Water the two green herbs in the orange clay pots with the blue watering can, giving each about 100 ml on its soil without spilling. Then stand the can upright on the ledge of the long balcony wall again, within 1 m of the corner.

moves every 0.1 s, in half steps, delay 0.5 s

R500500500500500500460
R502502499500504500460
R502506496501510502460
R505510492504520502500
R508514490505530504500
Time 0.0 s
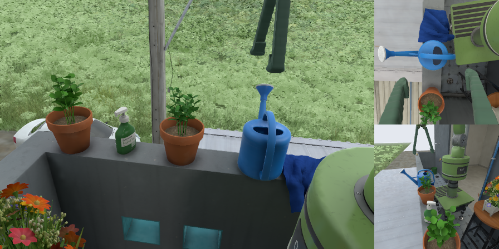C529 R559544423500600500503500400140e582419339

R508516490506534506460
R508518490506534506460
R508520487506534506460
R507520486505536504460
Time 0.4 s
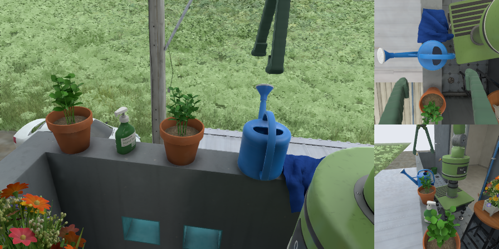C529 R560545423499600501497501400139e582419339

R508520487505536504467
R508522487506536506500
R510522486506536506500
R510522486505534504500
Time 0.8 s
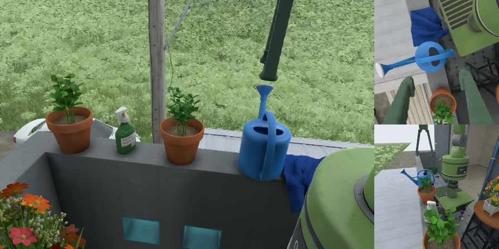C529 R562549420496600506472504404108e584418335

R508524490505534504500
R508524490506534506500
R510522489506536506500
R508522487506536506500
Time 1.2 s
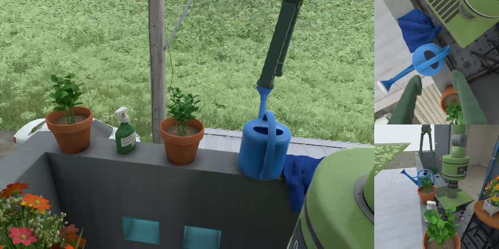C529 R563553418494599512447507416072e585417331

R505524490505534504500
R506524491505534504500
R506524491505536504500
R506524491506536506500
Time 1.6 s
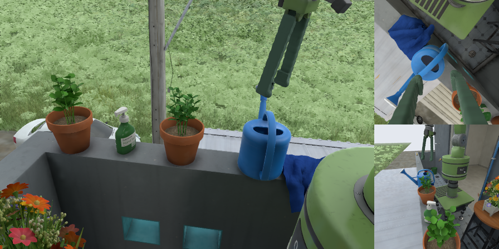C529 R565558415494598517426508433070e586416328

R506524491506536506500
R507524493505536504500
R507524496505534504500
R505522497506536506500
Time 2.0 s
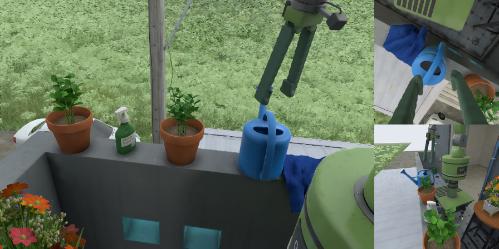C529 R567564413496597523411507456070e586416326

R504520495506536506500
R502522496506536506500
R500520500505530504500
R500514500504522502500
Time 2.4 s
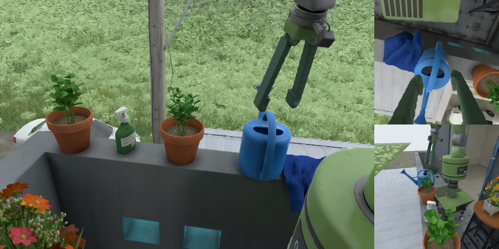C529 R568569411500596527402505482070e585416327

R500506500502514503500
R500502500501506502500
hold
hold
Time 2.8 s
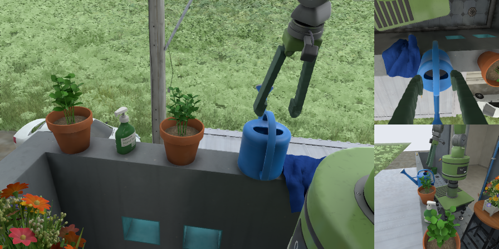C529 R569574410504595531400501508070e583417330

hold
R501508502
R502520503500500500470
R503534508
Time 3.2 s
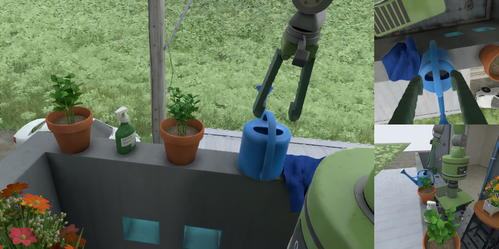C529 R569575411505594532401500516070e582417332

R503546512
R503548512
R500546512
R500536507
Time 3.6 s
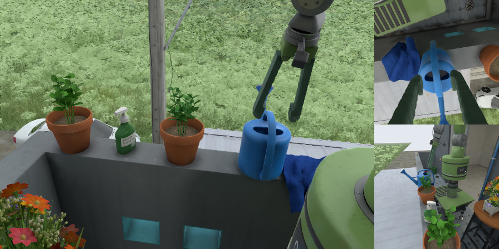C529 R569576411505595532401500516070e582418333

R499524506
R501512504
R499504503
hold
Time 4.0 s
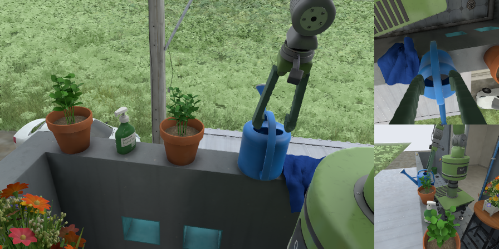C529 R570586413505595532401500516058e579421344

R500500500500500500460
hold
hold
hold
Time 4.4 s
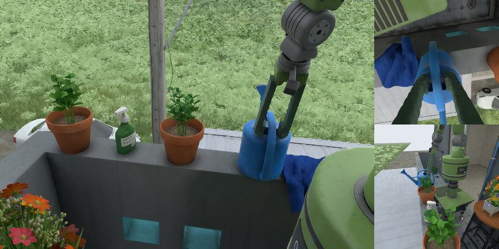C529 R570591414505595532401500516040e577424352

hold
hold
hold
hold
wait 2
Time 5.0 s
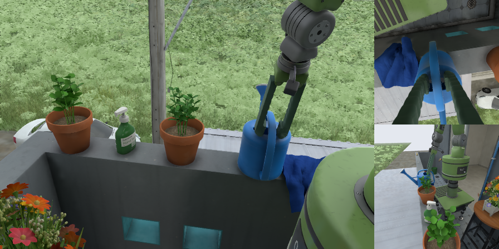C529 R570591414505595532401500516034e577424352

hold
hold
R500498500
R500496500497500499500
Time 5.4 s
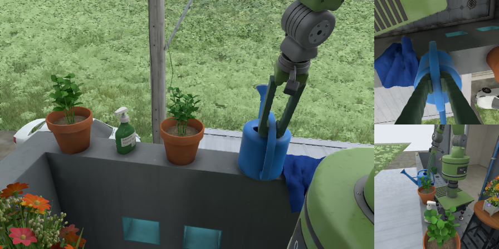C529 R570591414505595532401500516017e577424352

R502492499496500501500
R501490497496500501500
R502488499496500501500
R500486500494500502500
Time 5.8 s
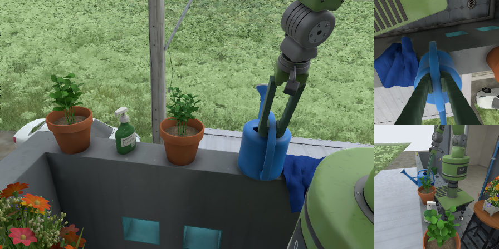C529 R570591414505595532401500516016e577424352

R501482502494500502500
R500478500493500500500
R500470500489500502500
R497462499488500503500
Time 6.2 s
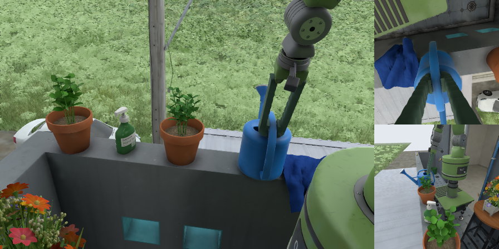C529 R570590414505596529401500516016e577424351

R491452489492496503500
R478442474494492499500
R463426458497488499500
R453418447496484501500
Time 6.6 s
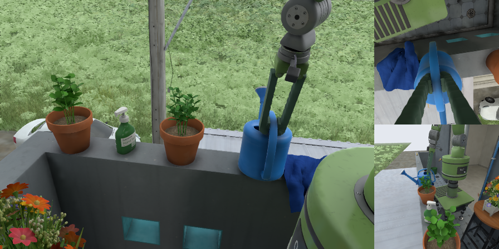C529 R570589413504598522401501516016e578423351

R450418442497484502500
R448422439497484502500
R445424438498482504500
R445424438498480501500
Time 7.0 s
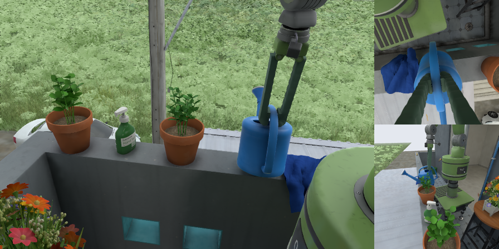C529 R567579410502599510401501513016e580421345

R441426438498480501500
R434430440497478502500
R427436443498476504500
R420444447499474503500
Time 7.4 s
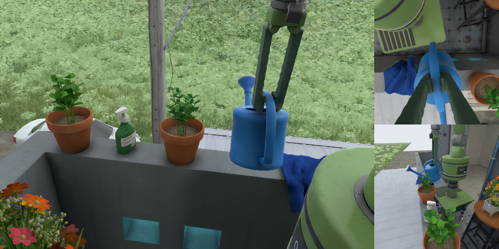C529 R556563398501600506400501502016e583416326

R407462453499470503500
R398482464497468502500
R394504484497466502500
R393524501498466504500
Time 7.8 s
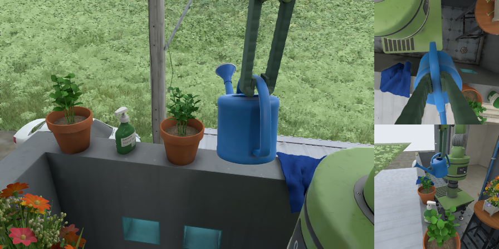C529 R544547384501600503401501486016e589415313

R399540514499470503500
R404548525499472503500
R408554531499474503500
R411558536499476503500
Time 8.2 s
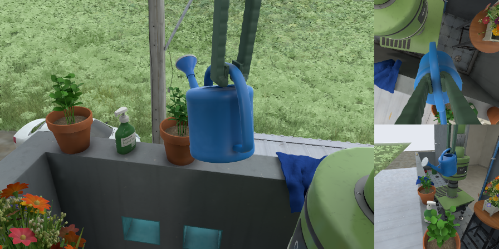C529 R525539374501600501406502465016e587415314

R415558539500478500500
R419556541500480500500
R430548539499484498500
R443538533497488499500
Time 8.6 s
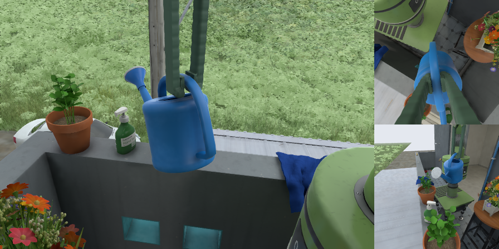C529 R503547376501600500417501444016e570418326

R459522525498492501500
R475510516500496500500
hold
hold
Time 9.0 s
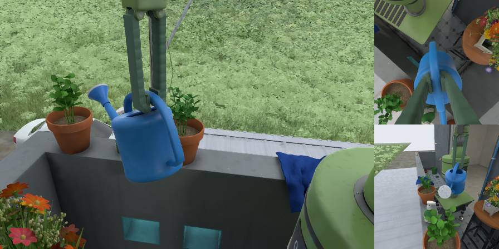C529 R485561384503600498428501430016e550427339

R500496500
hold
hold
R498498501
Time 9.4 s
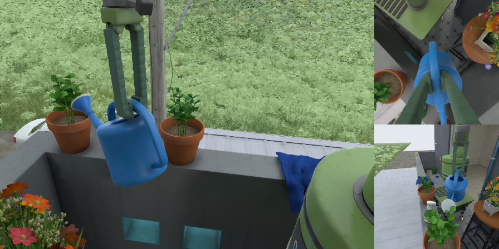C529 R475567389505600496433500426016e539434346

Re498488504
Re494480506
Re491474508
Re489476509
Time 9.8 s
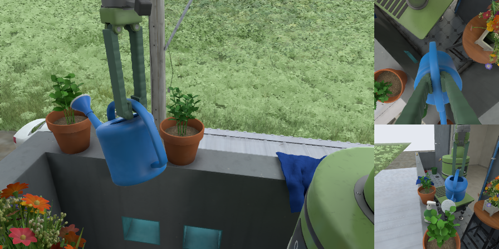C529 R475567390505600496433500426016e539434346

Re491476508
Re493478507
R500492500e493480504
Re495486503
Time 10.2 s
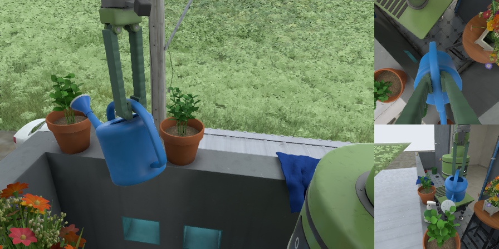C529 R475567390505600496433500426016e538433347

hold
hold
hold
hold
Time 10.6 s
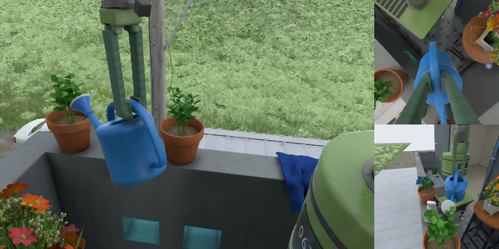C529 R475567390505600496433500426016e535427349

R500494500501500502500
hold
R497494502497500499500
R491496508495500496500
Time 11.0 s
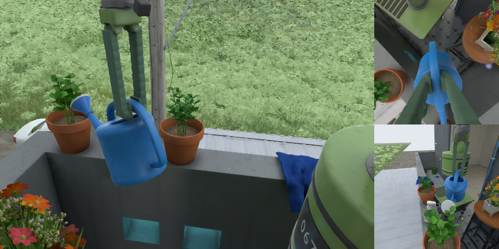C529 R475567390505600496433500426016e534427349

R479496519494500494500
R471492526493500490500
R461482532488500486500
R456476538485500484500
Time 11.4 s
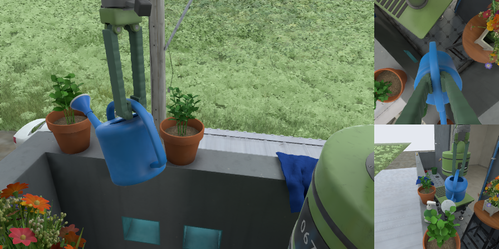C529 R475567390505600496433500426016e534427350

R459466536485500484500
R469454530486500485500
R474450522488500489500
R477458520489502490500
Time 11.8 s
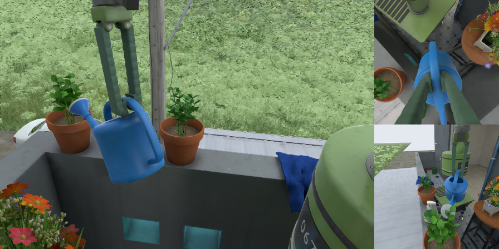C529 R471566393512599490433500426016e528434354

R484466515492500491500
R491476508496500493500
R495484503498500497500
hold
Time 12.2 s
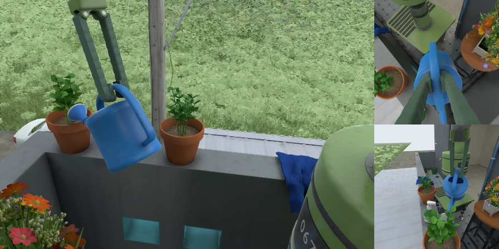C529 R463560400528593476433500426016e516456365

hold
R502496499498500497500
hold
hold
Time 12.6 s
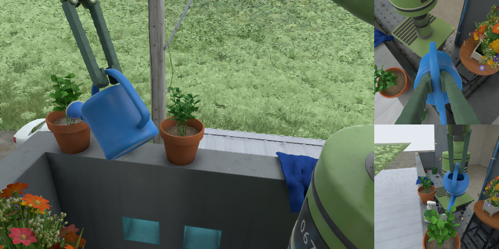C529 R459553403534589470433500426016e509475371

R503496498
hold
hold
hold
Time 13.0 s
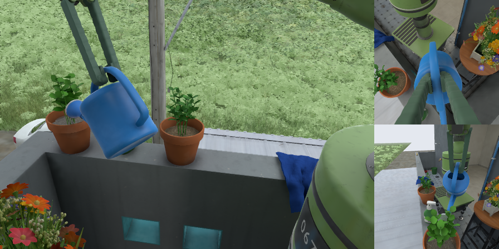C529 R459552404534589469433500426016e508479372

hold
hold
hold
hold
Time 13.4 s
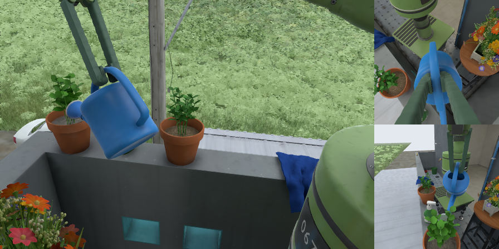C529 R459552403535589469433500426016e508480372

hold
hold
hold
hold
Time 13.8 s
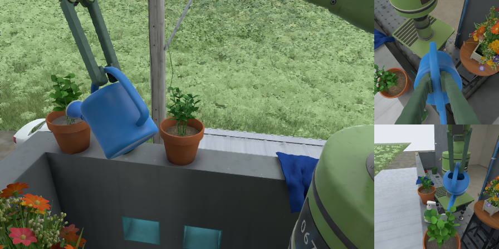C529 R459552404535589469433500426016e508480372

hold
hold
hold
hold
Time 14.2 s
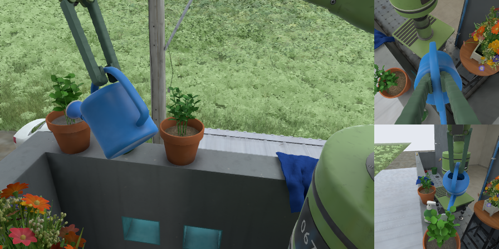C529 R459552404535589469433500426016e508480372

hold
hold
R505496497
hold
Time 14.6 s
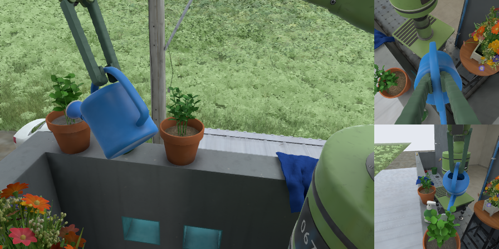C529 R459552404535589469433500426016e508480372

hold
hold
hold
hold
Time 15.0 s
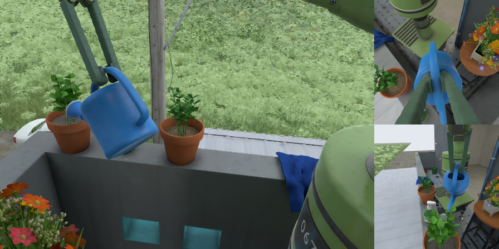C529 R459552404535589469433500426016e508480372

hold
hold
hold
hold
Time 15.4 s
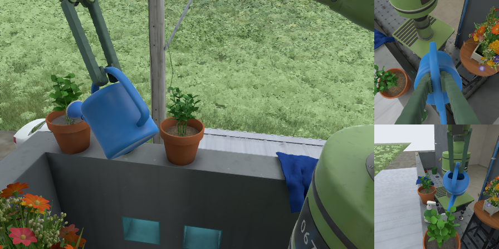C529 R459552403535589469433500426016e508478372

R505502497501500502500
R507510493503500505500
R516518487507500507500
R518526484509500511500
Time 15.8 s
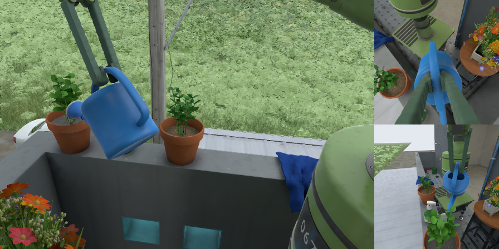C529 R459552403535589469433500426016e508478372

R522530479512500514500
R529530474514500515500
R535528470514500515500
R541522461515500516500
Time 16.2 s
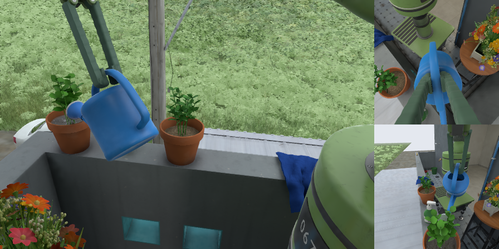C529 R460554403533590470433500426016e511470370

R548514457515500516500
R553502461509498511500
R551496469502498503500
R561496479499496498500
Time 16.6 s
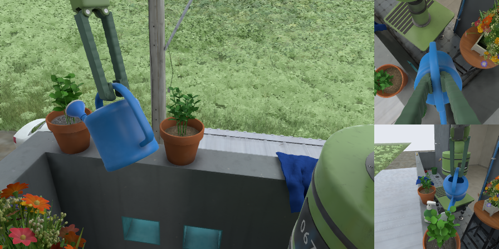C529 R465562399521596481433500426016e520446362

R579494482499492498500
R597490480498490497500
R603490483498488497500
R604494487499488496500
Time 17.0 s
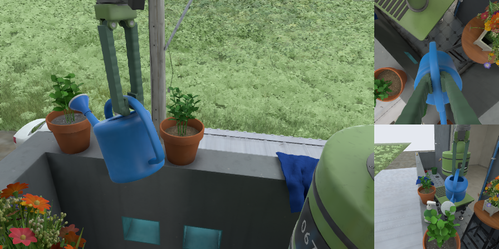C529 R475565390506600494433500425016e534427350

R604494487501488497500
R604494484499490498500
R604494487499490498500
R605496489499488498500
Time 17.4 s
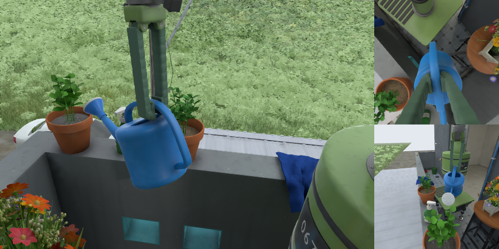C529 R491565386506600494437499422016e544420346

R605494489501488497500
R603494490501490497500
R604494494499490498500
R604496499498490497500
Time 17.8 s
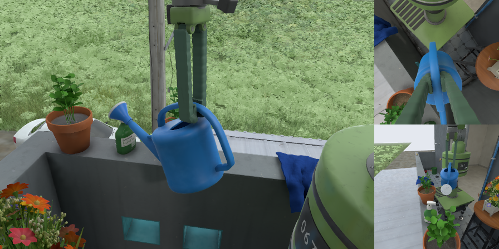C529 R514564383507600495444499417016e557412342

R605494503499492496500
R603496511499494496500
R601496520
R599498531
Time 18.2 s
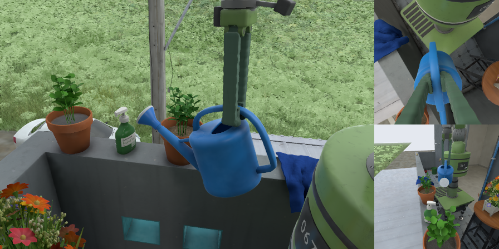C529 R537564380507600496452500412016e570407336

R592500542502504499500
R574502547503506501500
R553502549503506501500
R526500540501506497500
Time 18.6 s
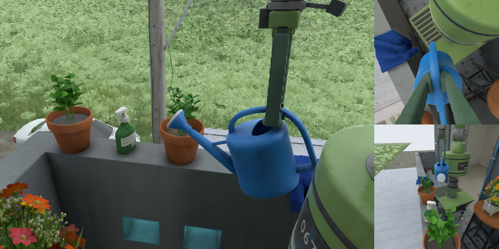C529 R560564381508600495457499409016e579405332

R506498527499504496500
R495498515
hold
hold
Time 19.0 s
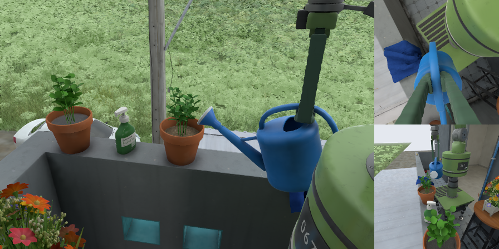C529 R579565389507600495456499410016e585406335

R501496502
R499496503
R500496500501500502500
R498496501
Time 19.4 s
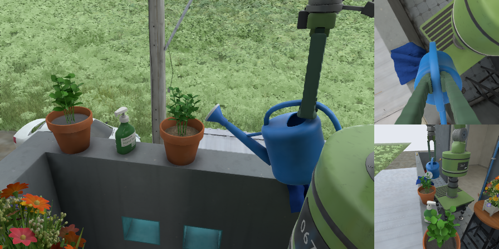C529 R582566395509599495453500412016e584407341

R492496503499500498500
R484496508496500493500
R472494516495500489500
R459488522494500487500
